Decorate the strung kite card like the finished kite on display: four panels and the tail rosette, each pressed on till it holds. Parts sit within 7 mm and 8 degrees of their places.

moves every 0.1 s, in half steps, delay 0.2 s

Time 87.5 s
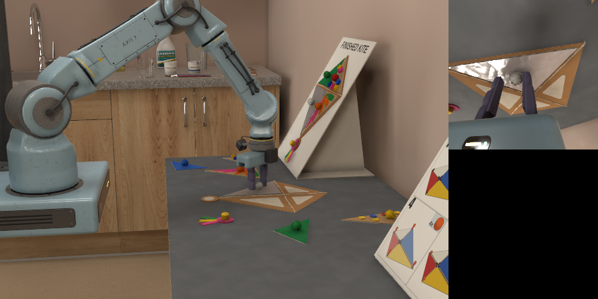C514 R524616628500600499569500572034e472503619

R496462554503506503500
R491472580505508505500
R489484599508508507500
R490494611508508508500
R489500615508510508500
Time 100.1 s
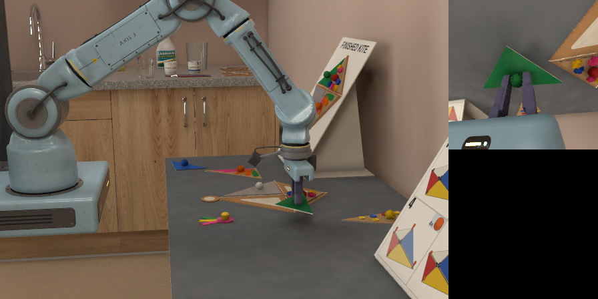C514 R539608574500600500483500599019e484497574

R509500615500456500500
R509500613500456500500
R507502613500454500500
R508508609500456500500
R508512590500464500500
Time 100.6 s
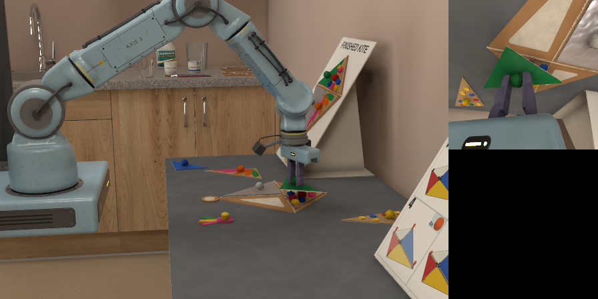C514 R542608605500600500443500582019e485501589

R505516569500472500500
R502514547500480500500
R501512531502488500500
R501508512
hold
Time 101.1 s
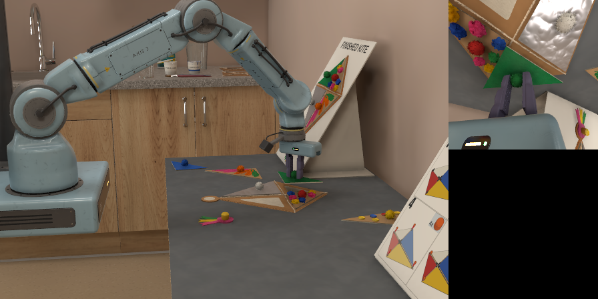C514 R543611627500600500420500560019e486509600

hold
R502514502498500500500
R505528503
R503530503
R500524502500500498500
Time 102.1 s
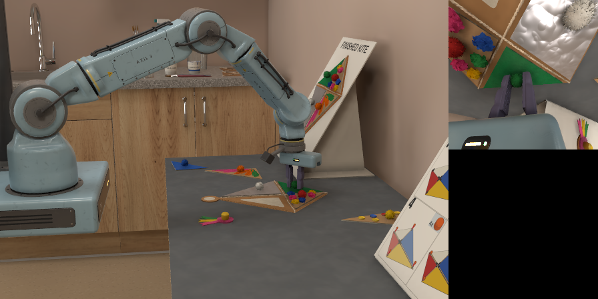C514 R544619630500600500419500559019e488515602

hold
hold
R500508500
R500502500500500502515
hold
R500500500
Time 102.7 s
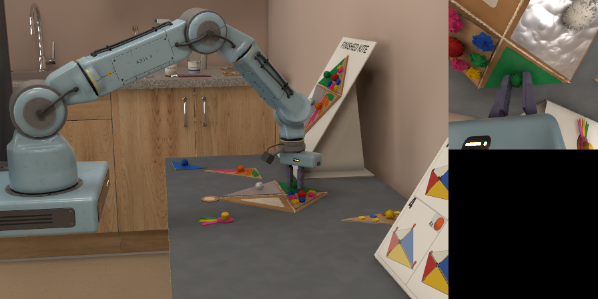C514 R544619630501600500419501559019e488515602

hold
R500496500
R496482501
R491462504
R483452508
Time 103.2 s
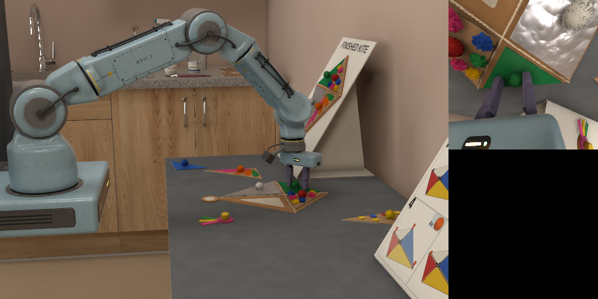C514 R544618630500600500419500559034e488515602

R474456512
R452464523500498500500
R432474534
R419484549
R415494560500498500500
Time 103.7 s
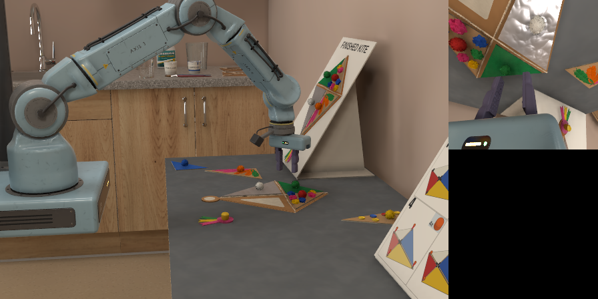C514 R535607634500600500419500558034e482504602

R421498569e454478553
R429500577
R437504588500498500500
R448508587
R462512578
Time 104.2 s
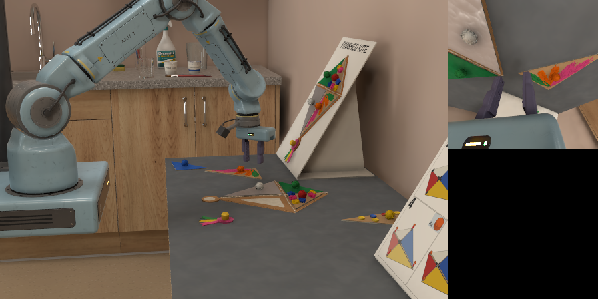C514 R513606652501600500418501557034e470496615

R474514567500498500500
R484514547
R492512528
R497506513
hold
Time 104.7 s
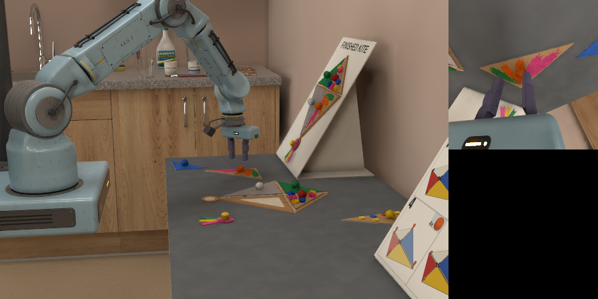C514 R505609669501600499417501556034e465501627

hold
hold
hold
R506516507
R509530514500500502500
R509538514
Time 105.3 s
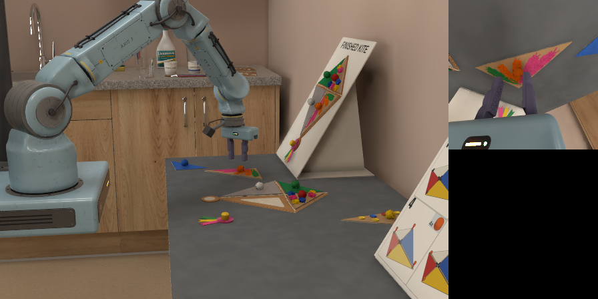C514 R505610670501600500417501556034e465502628

R508534510
R506526507
R503516503500500500466
R504508499
R505502497
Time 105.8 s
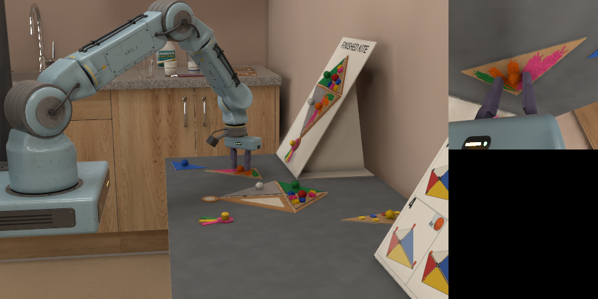C514 R507618673500600500417500556034e468510631

R505500497
hold
hold
hold
R500484500
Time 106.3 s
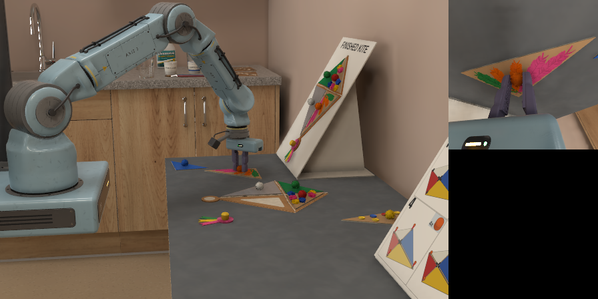C514 R508619673499600500417500556019e468511631

R500466498500500498500
R502458489
R505462474
R512470450
R515478427
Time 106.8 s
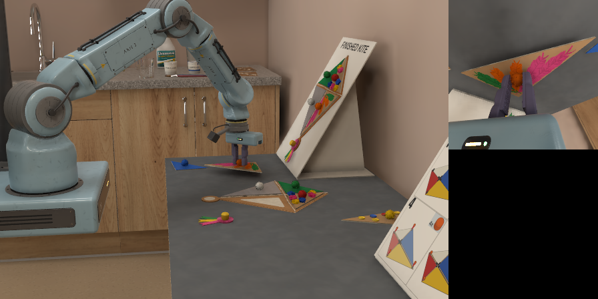C514 R508613672500600500417501556019e467507629

R518488406
R522494395
R523496390
R521498393
R521500393
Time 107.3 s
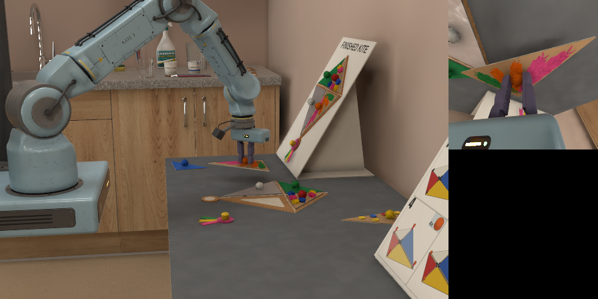C514 R513608651501600500417501556019e470497616

R521502393
R521504393
R520506395
R516512415
R514516431
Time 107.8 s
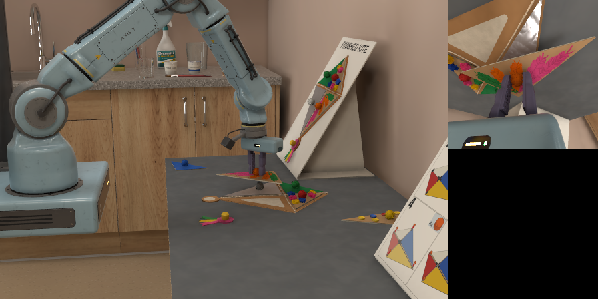C514 R519608622500600500417500556019e475492598

R509514455
R506512472
R501506487
hold
R500500500
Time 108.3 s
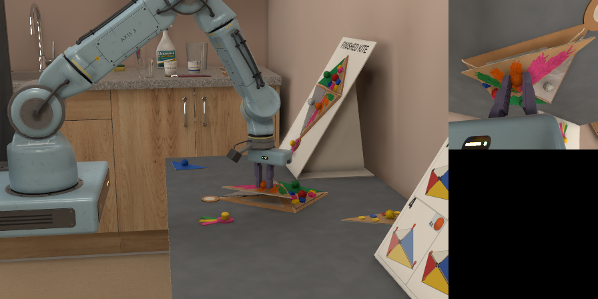C514 R522611605500600500417500556019e479493588

hold
hold
hold
R500512502500498500500
R500524502
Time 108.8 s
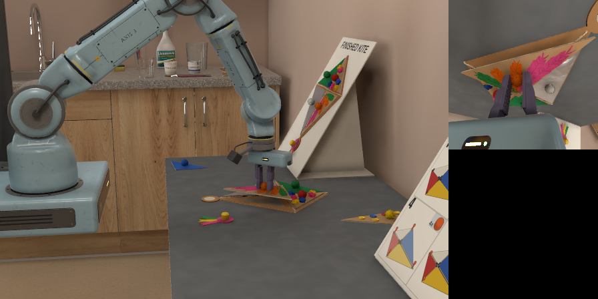C514 R522612605500600500417500556019e480493587

R500526500500498500500
R500522500
R500518500
R502514500
R500512500
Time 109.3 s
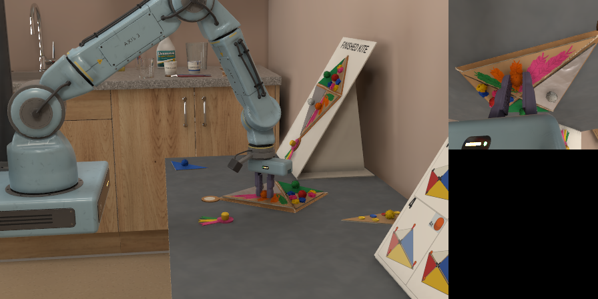C514 R522617605500600500416500555019e482497588

R500512500
R500514500
hold
hold
R500508500
R500502500500498502515
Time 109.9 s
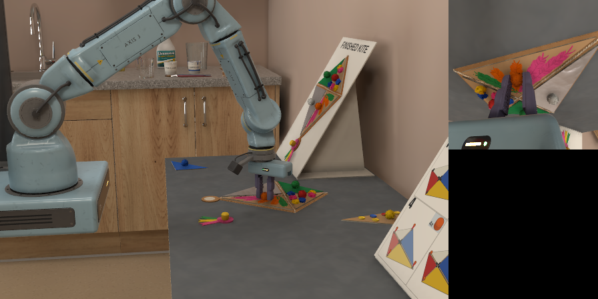C514 R522618605501600500416501555019e483498589

hold
R500500500500500500500
hold
R500496500
R498480500
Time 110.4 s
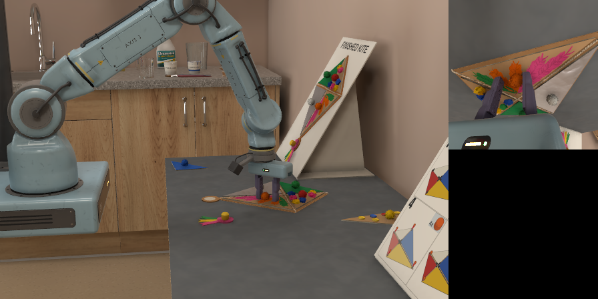C514 R522618605500600500416500554034e483498588

R494462501
R489454494
R482456482
R471462459
R456472440
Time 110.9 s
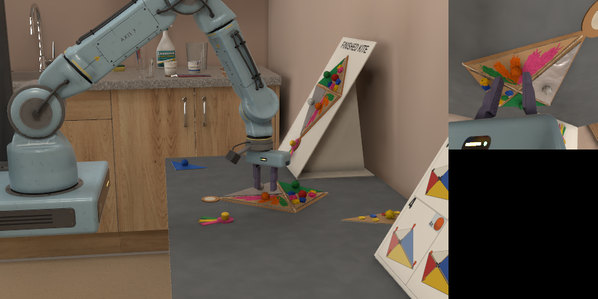C514 R520610604500600500416500554034e479493587

R445486426500502500500
R439494419
R438500413
R439506417
R448512430
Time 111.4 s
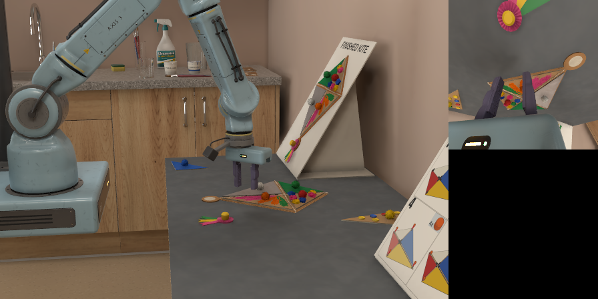C514 R506605586500600500417500555034e472482576

R459516446
R473514463500502500500
R483512477
R492506490
hold
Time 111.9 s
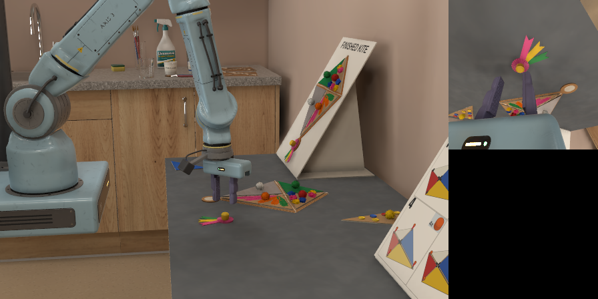C514 R495608571501600500417500556034e470480566

hold
hold
R504518509
R506534517
R508540519
R507534513
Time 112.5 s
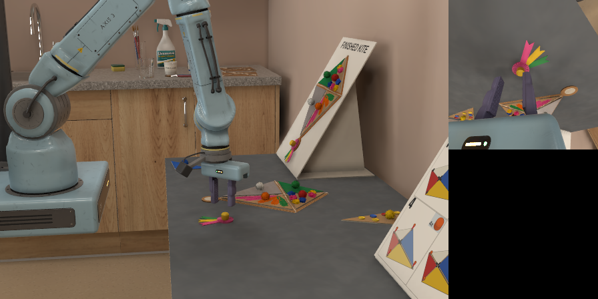C514 R495610571501600500417500556034e471481566

R504528507
R503518503500500500476
R504508499
R507504496
R505500497
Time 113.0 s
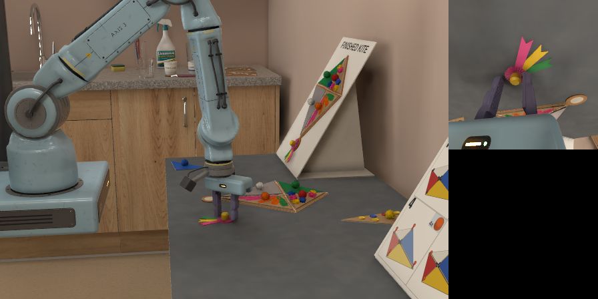C514 R496618574500600500417500556034e478488570

hold
hold
R500500500500500500493
hold
R500500500500500500504
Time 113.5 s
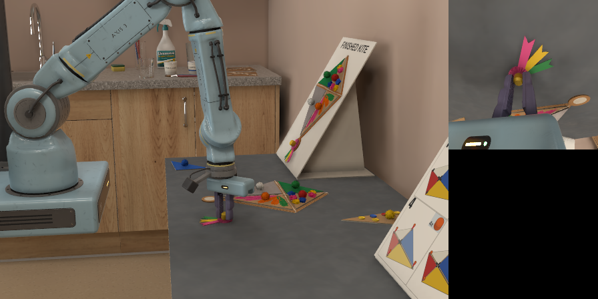C514 R497619573500600500417500556015e478489569

hold
hold
R500484500
R498466502
R496458509
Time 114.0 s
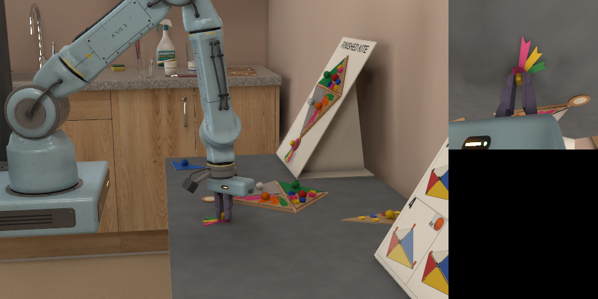C514 R497619573500600500417500556012e478489569

R495460522498498502500
R491468545
R488478566500496500500
R483488582
R479494591500494500509
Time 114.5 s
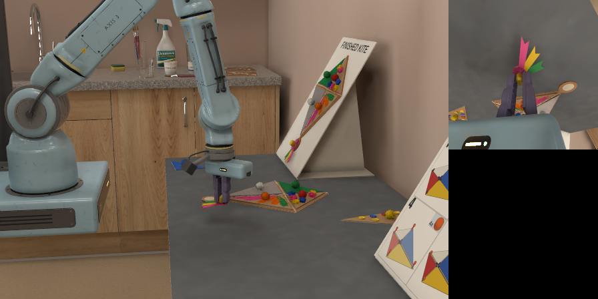C514 R496610577500600499417500555011e471481572

R478500593500494500500
R481506588502496500500
R484512575502496500500
R486516558500496500500
R490516539
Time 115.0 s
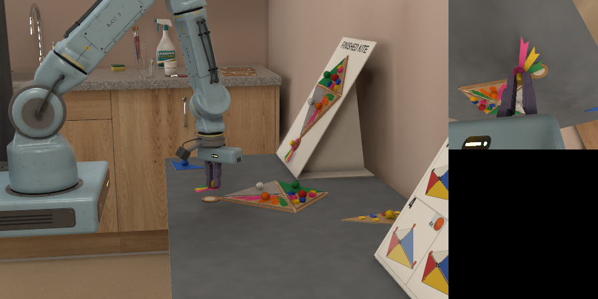C514 R491608602500600500414500551011e467480590

R495512524
R498506509
R498502502
hold
hold
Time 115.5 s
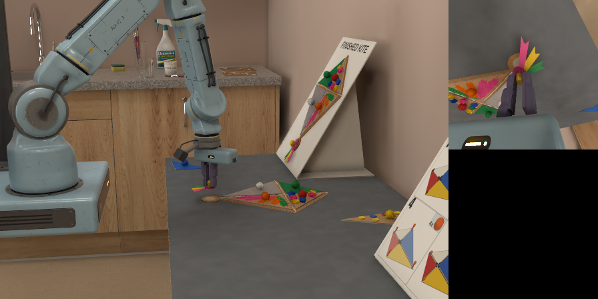C514 R488611612500600500413500550011e467483598

R498514498500498500500
R497528497500496500500
R497530497
R500524498
R500518500
R500514500
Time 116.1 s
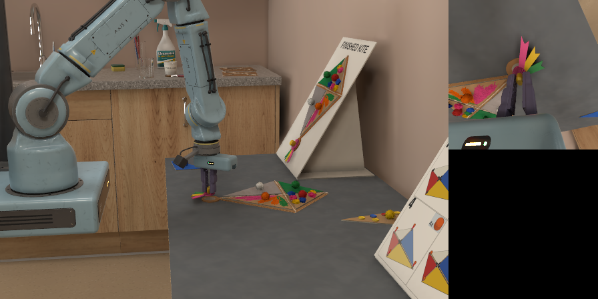C514 R488616611500600500412500548011e470486600

R500510500
R500512498
R500512498500500500508
hold
hold
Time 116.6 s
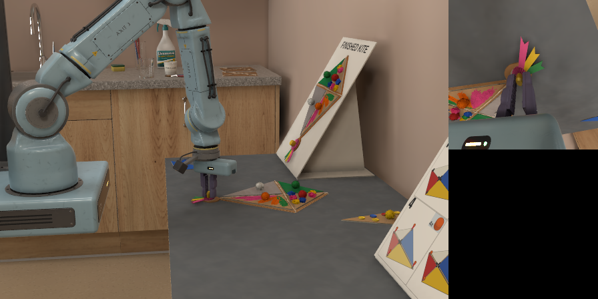C514 R488619611500600500412500548012e471489601

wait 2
R500504498
R500502500500500502511
R496500501
R494498501500500500523
hold
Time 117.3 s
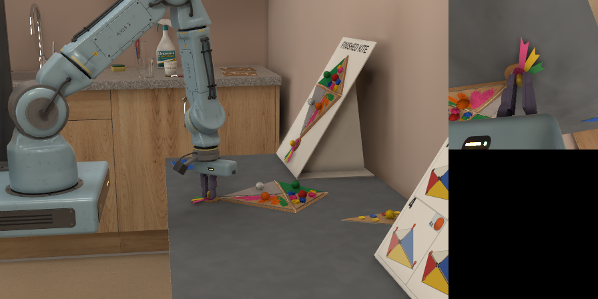C514 R488619611500600500412500548011e471489601

hold
hold
R500498500
R497482503
R495460503500500500538
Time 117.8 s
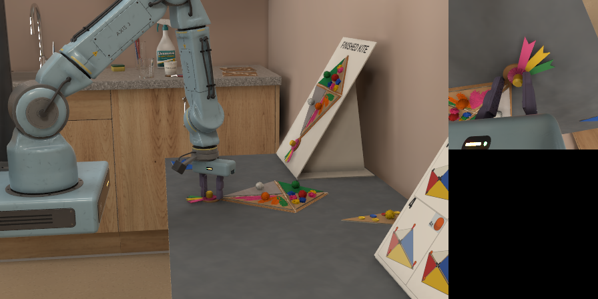C514 R487619611500600500412500548034e471488601

R498434492500504500500
R505414476500508500500
R510420455500514502500
R516442433500520502500
R522468415500526500500
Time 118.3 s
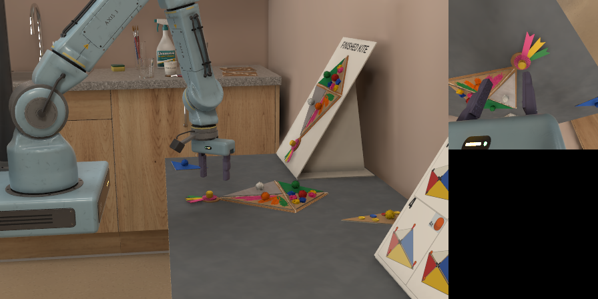C514 R487603608501600500414500552062e462478595

R524484405500530500500
R525496400500530500500
R524500405500528500500e510502453
R519500420498524500500
R515500439498518500500
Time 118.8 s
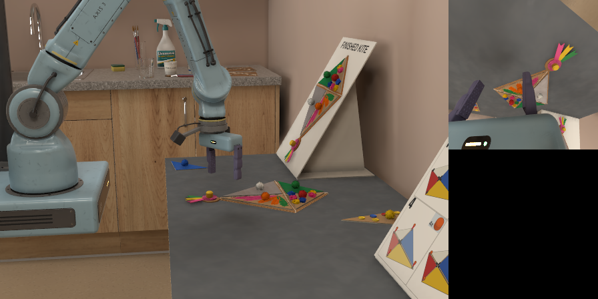C514 R493596584500600500430500572072e459472577

R511500457500512500500
R507500474500508500500
R504500489
hold
hold
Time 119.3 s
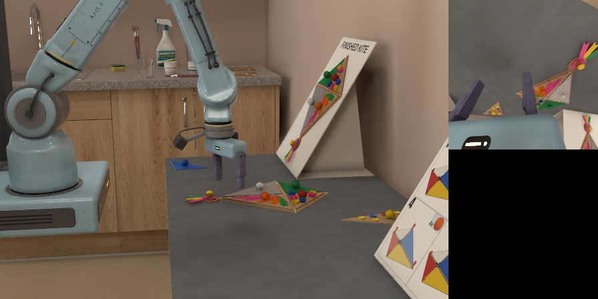C514 R497596571500600500441500581072e461472570

hold
hold
hold
hold
hold
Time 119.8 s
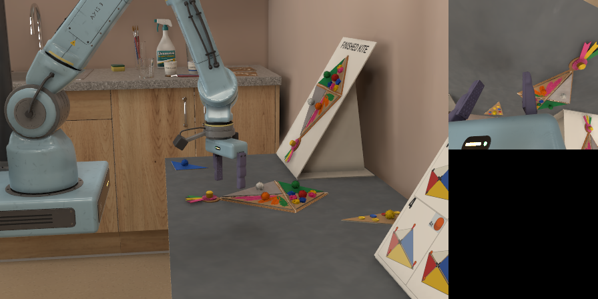C514 R497596571500600500441500581072e461472570

hold
hold
hold
hold
hold
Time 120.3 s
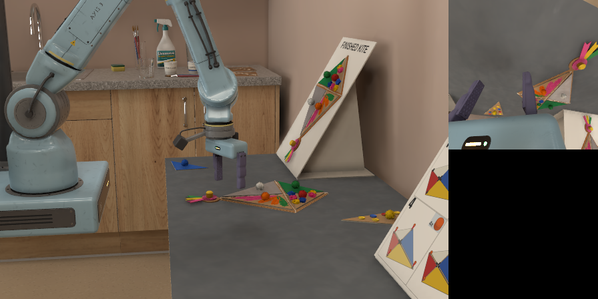C514 R497596571500600500441500581072e461472570

done
